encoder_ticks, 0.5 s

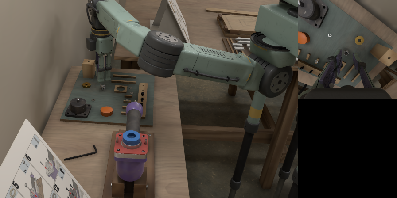R joints -8 106 88 93 74 91 85, 636 -343 71, 0 0 -100, 18 -98 0, 32. Torso joints 580. Camera 898 758 666, -32 -79 -52, -94 34 6
1959,3258,3052,3103,2885,3083,3010,32,580

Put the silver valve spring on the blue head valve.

1952,3249,3060,3117,2895,3071,3005,32,580
